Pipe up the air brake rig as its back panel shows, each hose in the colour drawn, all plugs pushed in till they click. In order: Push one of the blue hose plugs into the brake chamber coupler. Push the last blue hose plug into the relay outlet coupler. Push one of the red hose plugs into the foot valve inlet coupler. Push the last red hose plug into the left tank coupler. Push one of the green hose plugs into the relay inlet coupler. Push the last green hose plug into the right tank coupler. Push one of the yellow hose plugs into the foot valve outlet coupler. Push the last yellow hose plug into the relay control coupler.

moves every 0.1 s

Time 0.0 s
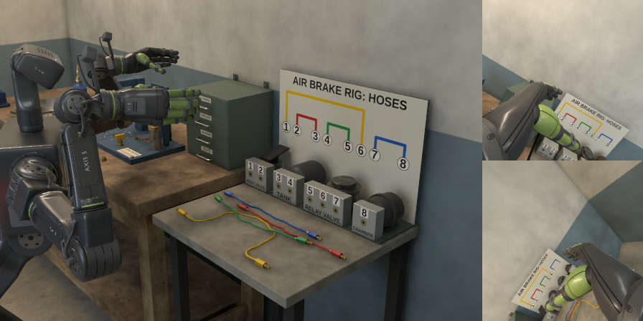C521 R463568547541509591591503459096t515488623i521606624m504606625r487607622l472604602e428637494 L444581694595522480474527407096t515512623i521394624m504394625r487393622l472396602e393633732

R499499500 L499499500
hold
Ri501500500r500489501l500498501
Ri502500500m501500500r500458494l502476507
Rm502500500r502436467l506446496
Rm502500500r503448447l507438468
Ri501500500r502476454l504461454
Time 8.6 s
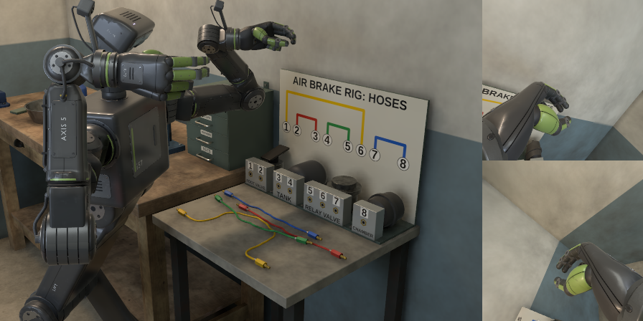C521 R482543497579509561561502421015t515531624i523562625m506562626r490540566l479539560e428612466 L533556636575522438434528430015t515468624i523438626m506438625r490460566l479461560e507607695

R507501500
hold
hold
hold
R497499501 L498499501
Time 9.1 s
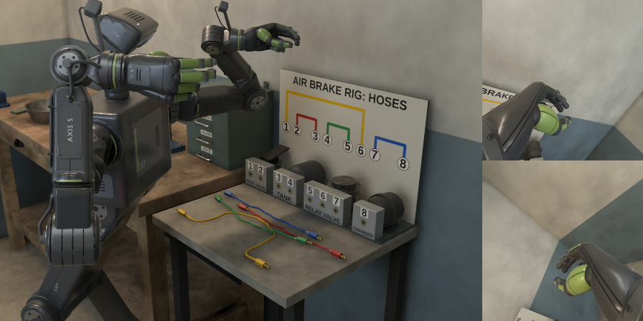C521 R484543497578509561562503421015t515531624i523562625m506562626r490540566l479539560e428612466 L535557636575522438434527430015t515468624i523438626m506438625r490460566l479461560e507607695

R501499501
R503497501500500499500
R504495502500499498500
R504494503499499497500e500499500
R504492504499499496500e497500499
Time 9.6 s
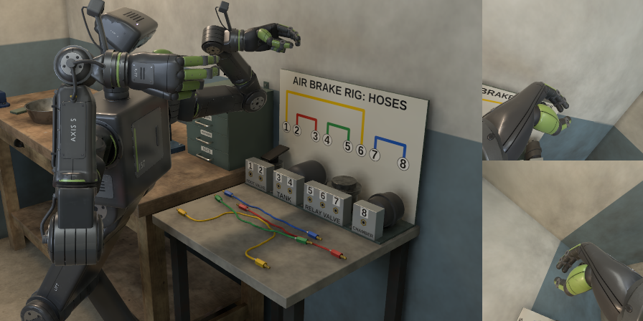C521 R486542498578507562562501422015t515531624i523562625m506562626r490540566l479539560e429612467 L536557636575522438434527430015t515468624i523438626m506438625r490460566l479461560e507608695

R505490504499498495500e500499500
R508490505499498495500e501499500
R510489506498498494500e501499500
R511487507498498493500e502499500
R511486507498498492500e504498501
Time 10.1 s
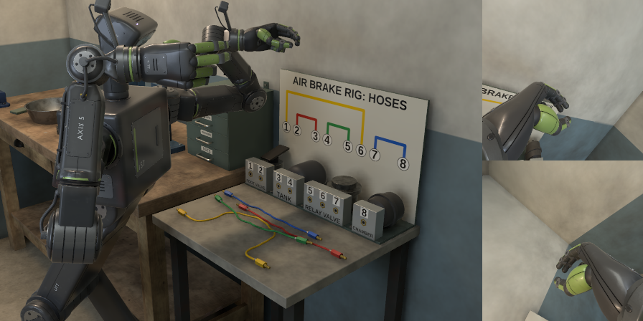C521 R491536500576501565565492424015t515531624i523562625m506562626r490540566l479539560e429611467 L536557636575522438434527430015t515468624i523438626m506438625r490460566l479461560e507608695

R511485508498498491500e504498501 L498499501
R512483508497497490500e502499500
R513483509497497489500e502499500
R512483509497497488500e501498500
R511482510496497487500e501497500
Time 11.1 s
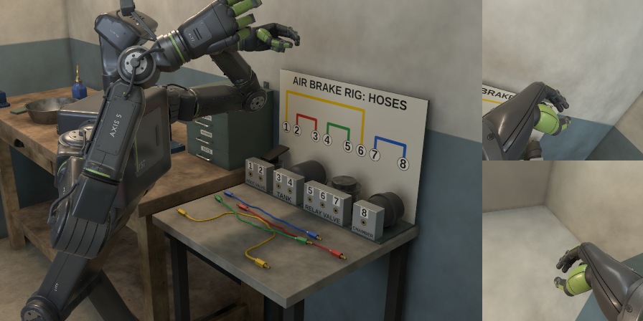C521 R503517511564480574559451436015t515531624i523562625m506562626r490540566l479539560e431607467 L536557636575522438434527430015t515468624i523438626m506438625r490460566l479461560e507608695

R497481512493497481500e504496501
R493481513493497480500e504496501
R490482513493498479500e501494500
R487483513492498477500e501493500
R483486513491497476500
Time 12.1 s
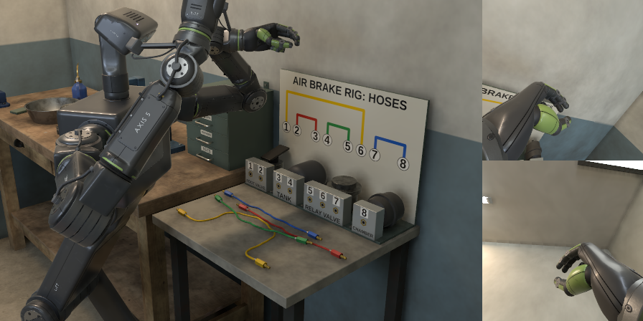C521 R489504524533466588503407463015t515531624i523562625m506562626r490540566l479539560e433600467 L536557636575522438434527430015t515468624i523438626m506438625r490460566l479461560e507608695

R473510511490496475500e499493500
R472514510490496474500e499493500
R473520509490495474500e498492500
R473525507489494474500e498493500
R474532508487494474500e501493501
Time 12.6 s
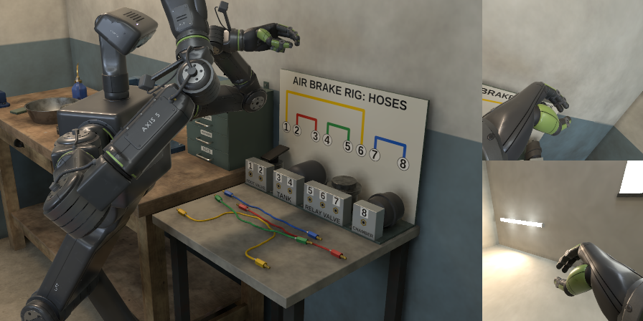C521 R473515530509474596457412481015t515531624i523562625m506562626r490540566l479539560e431596467 L536557636575522438434527430015t515468624i523438626m506438625r490460566l479461560e507608695

R477539510486495473500e501492501
R480550514483495471500e501492501
R485565522477496468500e503490502
R493576528473498467500e506490503
R500576529473500469500e506492503
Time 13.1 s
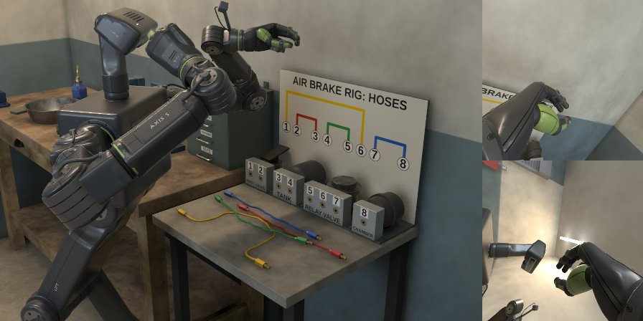C521 R465543538497505600419441501015t515531624i523562625m506562626r490540566l479539560e432592468 L536557636575522438434527430015t515468624i523438626m506438625r490460566l479461560e507608695

R505571526474500471500e507493503
R508567520476500472500e507494503
R509563515477499473500e506494503
R510559509478497474500e505493503
R512555504479495474500e506494503
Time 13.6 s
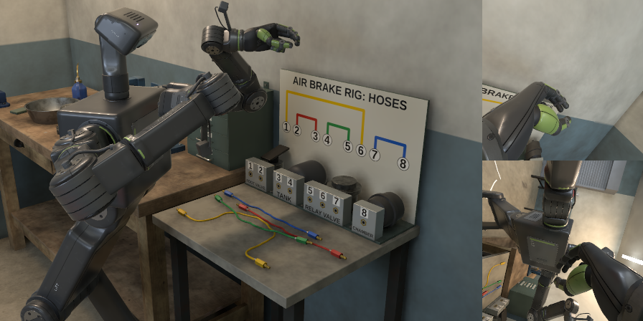C521 R470586549512550586401500515015t515531624i523562625m506562626r490540566l479539560e435589469 L536557636575522438434527430015t515468624i523438626m506438625r490460566l479461560e507608695

R513551499480493474500e506495503
R513546495480491475500e505494503
R513541491481489476500e505495503
R514535489481488477500e505495503
R515531487481487478500e505495503
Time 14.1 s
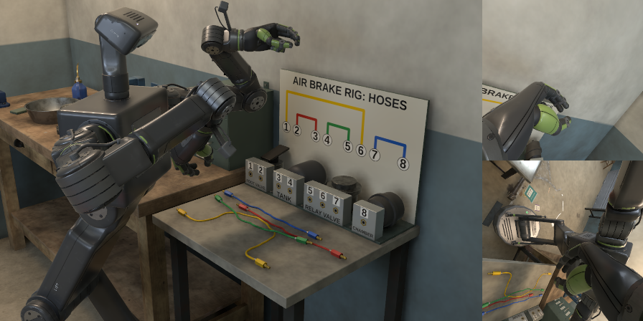C521 R479611545527569568412546488015t515531624i523562625m506562626r490540566l479539560e437587470 L536557636575522438434527430015t515468624i523438626m506438625r490460566l479461560e507608695

R515526486482487480500e504494503
R514521486483487482500e503495502
R514517486483486483500e504496502
R514514487484486484500e504497502
R514510488485486485500e503496502
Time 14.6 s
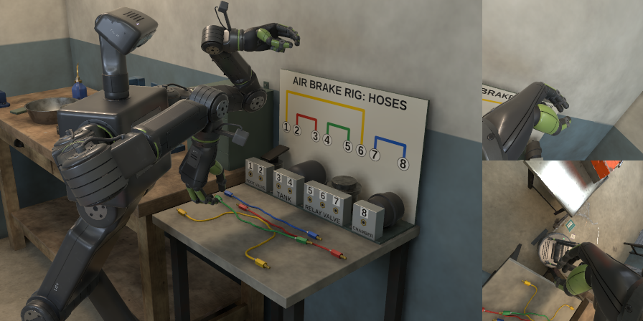C521 R488623537536578552439562450015t515531624i523562625m506562626r490540566l479539560e439585471 L536557636575522438434527430015t515468624i523438626m506438625r490460566l479461560e507607695

R513507488485487486500e502496502
R512505489485488488500e503496502
R511503491487488489500
R510501493488489490500
R509500493488490491500
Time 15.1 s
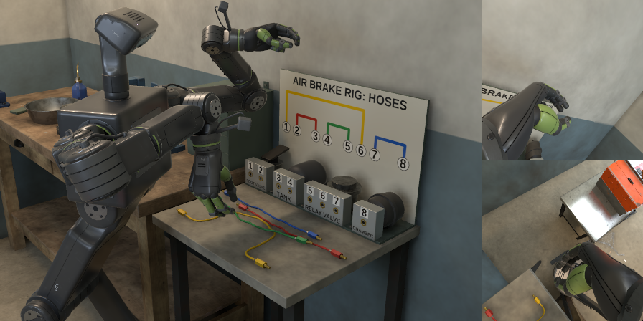C521 R496626531543581541467556424015t515531624i523562625m506562626r490540566l479539560e440583472 L536557636575522438434527430015t515468624i523438626m506438625r490460566l479461560e507607695

R508499494489491492500
R506498496491492493500
R505497497492493494500
R505497497493494495500
R504498497495495496500
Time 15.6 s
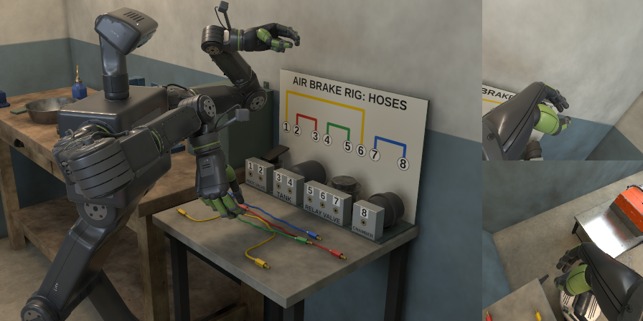C521 R499626529547582534484545412015t515531624i523562625m506562626r490540566l479539560e441582473 L536557636575522438434527430015t515468624i523438626m506438625r490460566l479461560e507607695

R502498498496496497500
R501498499497497498500
R500498499498499498500
hold
R499499500
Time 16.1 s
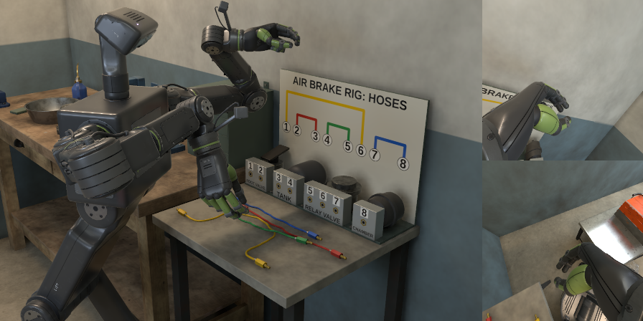C521 R501625528549582531491540409015t515531624i523562625m506562626r490540566l479539560e441582473 L536557636575522438434527430015t515468624i523438626m506438625r490460566l479461560e507607695

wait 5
R498499499
hold
hold
R499499500
hold
L499497499500500499500
L499494497501501497500
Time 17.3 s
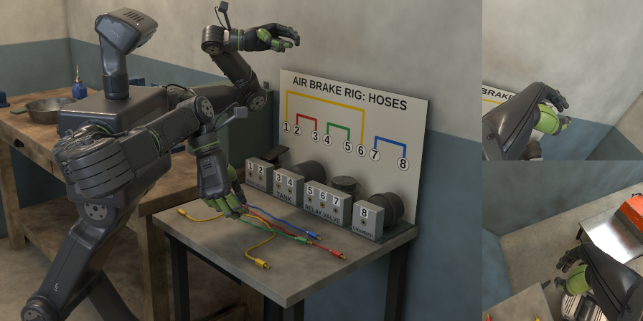C521 R501625527549581531491540409015t515531624i523562625m506562626r490540566l479539560e441582473 L536557636575522438434527430015t515468624i523438626m506438625r490460566l479461560e507607695

L499491496502502495500e498499502
L498488495503502494500e497496505
Re499497501 L498486493504502492500e497495504
L497483491504503490500e498497504
L496480490505503488500e497494503
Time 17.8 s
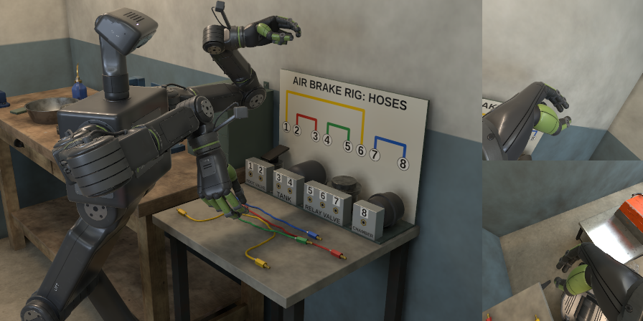C521 R501625527549581531491540409015t515531624i523562625m506562626r490540566l479539560e441581473 L536550632575516436436540435015t515468624i523438626m506438625r490460566l479461560e506605696

L496479489506503487500e496494506
L495477487507504485500e495494507
L493477486509504484500e494495508
L490475485510504482500e493492508
L488476484511504480500e493494508
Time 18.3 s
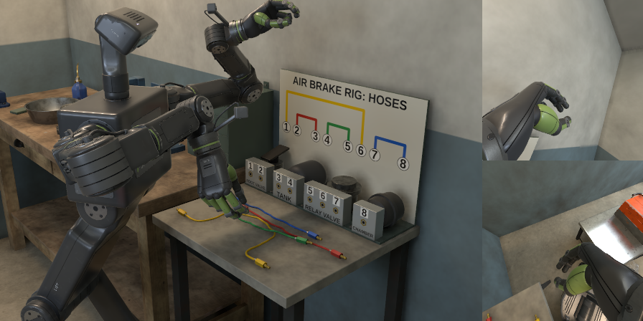C521 R501625527549581531491540409015t515531624i523562625m506562626r490540566l479539560e441581473 L533537625573504432447566447015t515468624i523438626m506438625r490460566l479461560e504601700

L487477482512504479500e493495509
L485479481514504478500e491493509
L483482480515504477500e491494509
L481486479516504476500e490495511
L480490479518504476500e488493511
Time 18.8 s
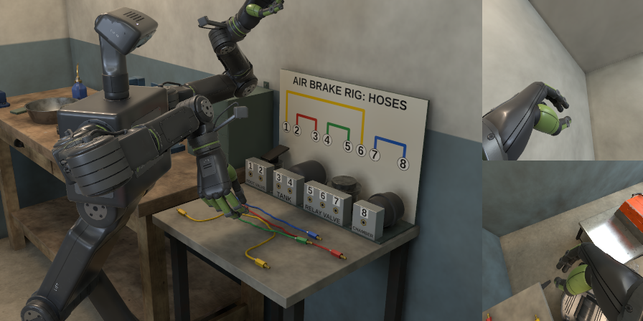C521 R501625527549581531491540409015t515531624i523562625m506562626r490540566l479539560e441581473 L525527614568493427478593471015t515468624i523438626m506438625r490460566l479461560e499597704

L479496478519504475500e488494510
L479502478520504475500e488495510
L479509479522503475500e488496510
L480516480523503475500e488498511
L481522481524504475500e487497511
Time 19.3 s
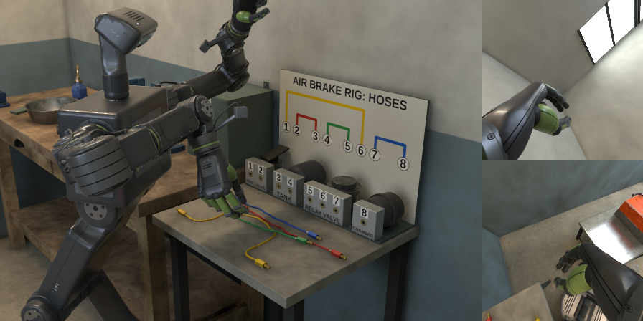C521 R501625527549581531491540409015t515531624i523562625m506562626r490540566l479539560e441581473 L515529603561492421520598506015t515468624i523438626m506438625r490460566l479461560e493594710

L483529484524504476500e486497510
L485536487525505476500
L488542491526505477500
L491547495527505477500
L491551496528506475500
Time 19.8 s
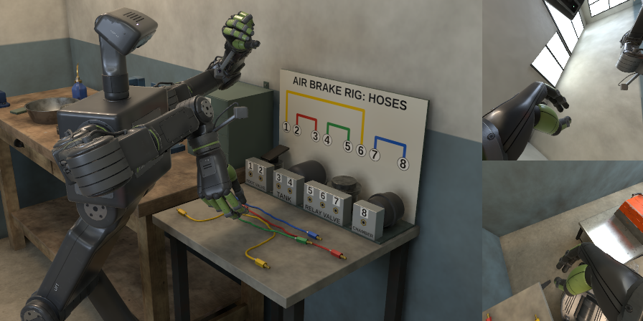C521 R501625527549581531491540409015t515531624i523562625m506562626r490540566l479539560e441581473 L507551596553506415564563544015t515468624i523438626m506438625r490460566l479461560e486594715

L491556496530507471500
L492561494532509464500e502493498
L494565493533513456500e509490493
L496565494533518451500e516490488
L500563497532521450500e519488483
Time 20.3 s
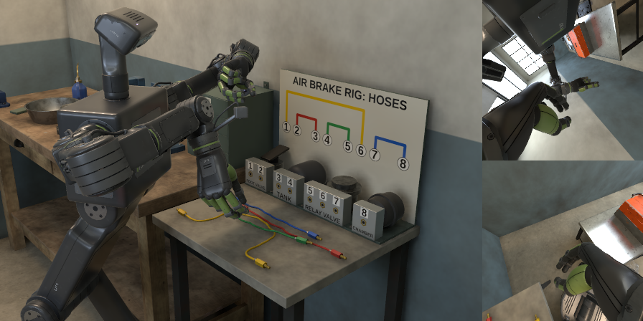C521 R501625528549581531491540409015t515531624i523562625m506562626r490540566l479539560e441581473 L504586593545519413588474540015t515468624i523438626m506438625r490460566l479461560e488591713

L505558502531524452500e518487484
L509551507531525456500
L513544511530525459500
L515536513529525463500
L517529515529523468500
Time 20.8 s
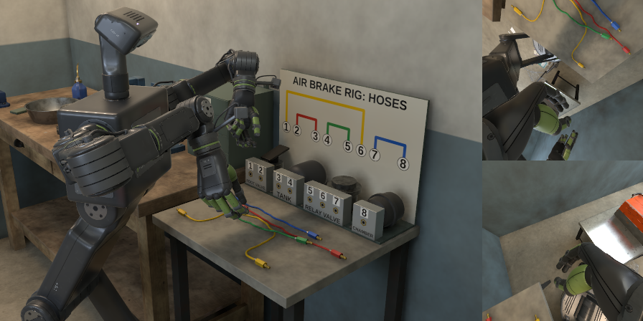C521 R501625527549582531491540409015t515531624i523562625m506562626r490540566l479539560e441581473 L509614597524539411539412472015t515468624i523438626m506438625r490460566l479461560e497586704

L519523516528522471500
L519517516526520475500
L518512515524518478500
L516507514522515481500
L514504513520513484500
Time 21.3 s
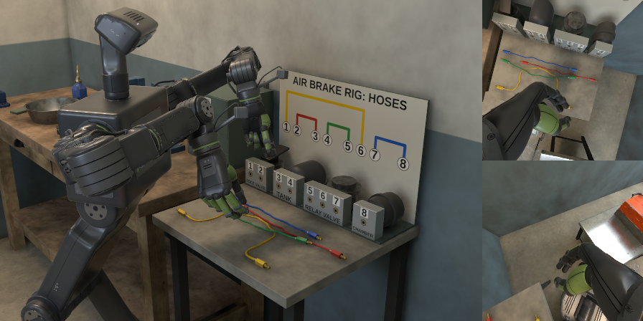C521 R501625527549581531491540409015t515531624i523562625m506562626r490540566l479539560e441581473 L520624606519568429481431430015t515468624i523438626m506438625r490460566l479461560e503582696

L513502511518511487500
L511500509515509489500
L508499507512506491500
L505498505509504494500
L503498504506503496500
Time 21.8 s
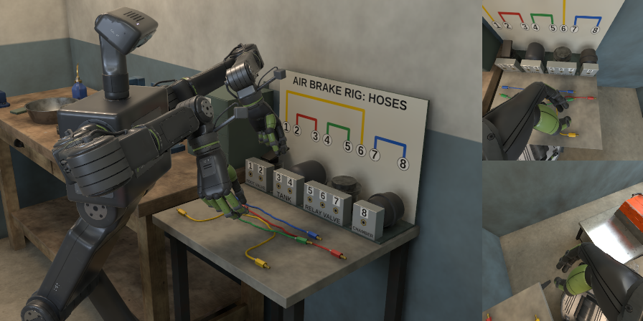C521 R501625527549581531491540409015t515531624i523562625m506562626r490540566l479539560e441581473 L526625612523580445458457420015t515468624i523438626m506438625r490460566l479461560e505579692

L501499502503502498500
hold
hold
L504509504504502502500
L509520507508505503500
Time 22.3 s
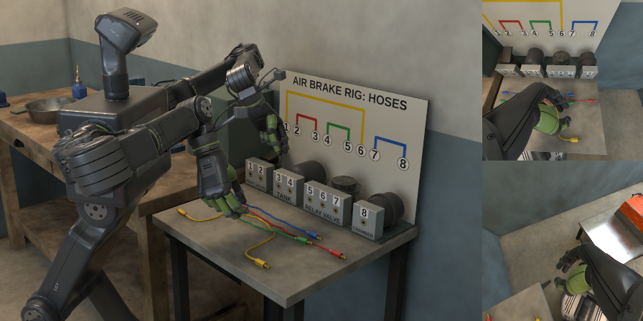C521 R501625527549581531491540409015t515531624i523562625m506562626r490540566l479539560e441581473 L527627613522583449455462419015t515468624i523438626m506438625r490460566l479461560e505579692

L514530510510508504500
L518535513513510505500
L519538514515511505500
L518538513514511504500
L518538512514511502500e508510490
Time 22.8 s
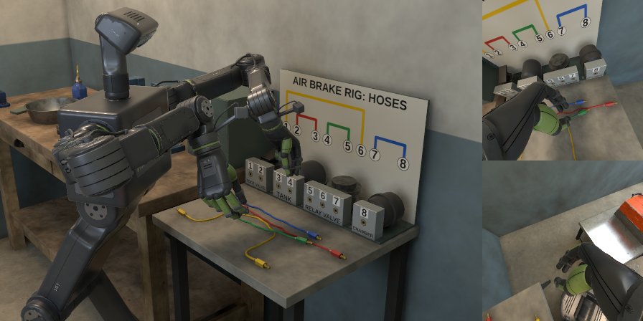C521 R501625527549582531491540409015t515531624i523562625m506562626r490540566l479539560e441581473 L535644619507593465445475421015t515468624i523438626m506438625r490460566l479461560e509587690

L518539512515511502500e509509489
L517539512516511501500e511511485
L517540513515511500500e510513486
L515544511513510500500
L512547509511507500500
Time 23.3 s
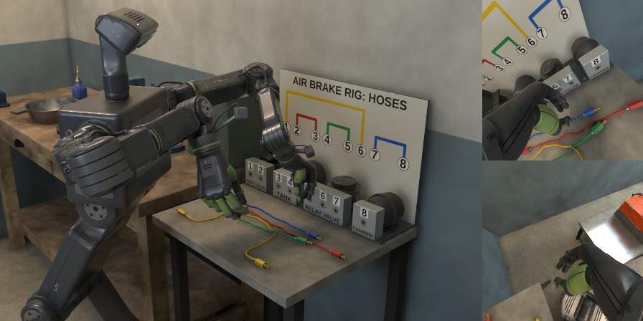C521 R501625527549582531491540409015t515531624i523562625m506562626r490540566l479539560e441581473 L546670627499600494428495431015t515468624i523438626m506438625r490460566l479461560e514594683

L507541506507504499500
L502533502
L499521500
L498511501
hold
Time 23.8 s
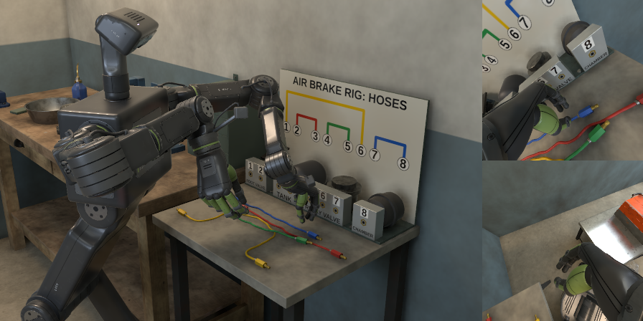C521 R501625527549582531491540409015t515531624i523562625m506562626r490540566l479539560e441581473 L548686629500600500425500434015t515468624i523438626m506438625r490460566l479461560e517602679

L499500500
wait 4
L499498500
hold
hold
hold
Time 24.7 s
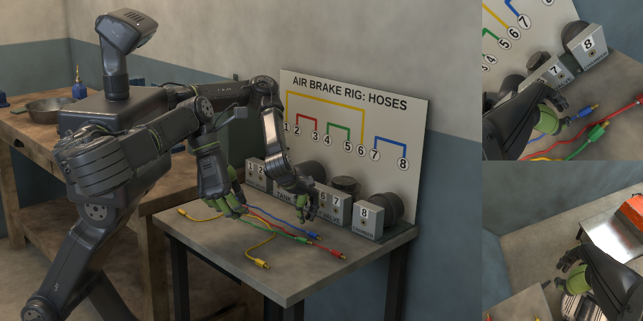C521 R501625527549581531491540409015t515531624i523562625m506562626r490540566l479539560e441581473 L548686629500600500425500433015t515468624i523438626m506438625r490460566l479461560e517602678

L498505500500502500500
L497512499500503500500
L496516499
L497516500500501500500
L498514500500501500500
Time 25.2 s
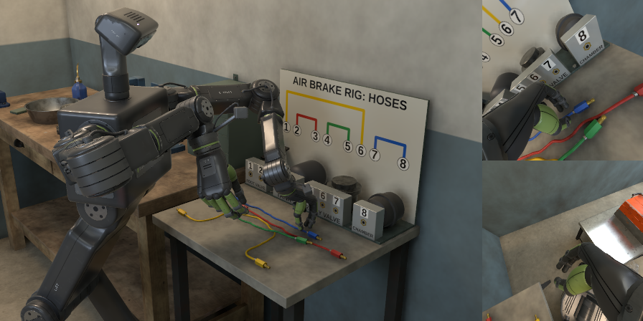C521 R501625527549581531491540409015t515531624i523562625m506562626r490540566l479539560e441581473 L547692628500600500423500436015t515468624i523438626m506438625r490460566l479461560e517605677

L498509500
L499504501
L499500501
hold
hold
Lt500496500i500505500m500505500
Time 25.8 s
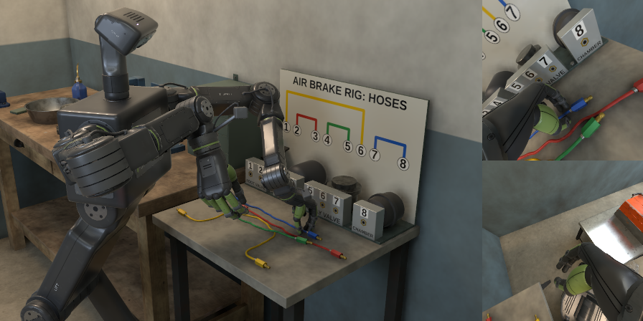C521 R501625527549581531491540409015t515531624i523562625m506562626r490540566l479539560e441581473 L547695628500600500423500436015t515468624i523438626m506438625r490460566l479461560e517607677

hold
Lt500495500i500506500m500505500
Lt500496500i500506500m500505500
Lt500496500i500507500m500505500
Lt500496500i500507499m500505500
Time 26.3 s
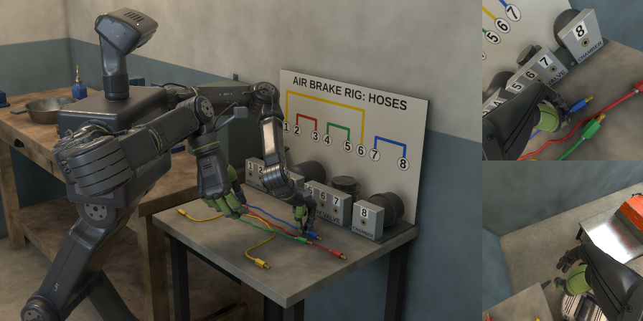C521 R501625527549581531491540409015t515531624i523562625m506562626r490540566l479539560e441581473 L547695628500600500423500436004t515464625i524444627m506445626r490460566l479461560e517607677

Lt500494499i500508498m500506499
Lt499495499i500507498m500507499
Lt499498499i499503499
Lt499495499i498504499m500503499
Lt501477491i496512495m499511493r500500499l500500499
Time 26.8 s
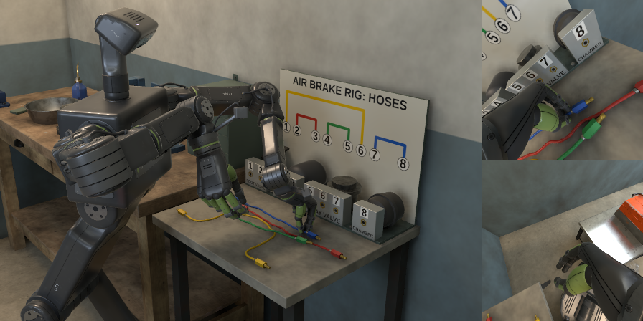C521 R501625527549581531491540409015t515531624i523562625m506562626r490540566l479539560e441581473 L547695628500600500423500436003t515465625i524448626m507448627r490460566l479461560e517606677

Lt504460480i494521490m498518488r500500497l500500497
Lt507450468i491526486m497524483
Lr500500497
Lr500500497l501499497
hold
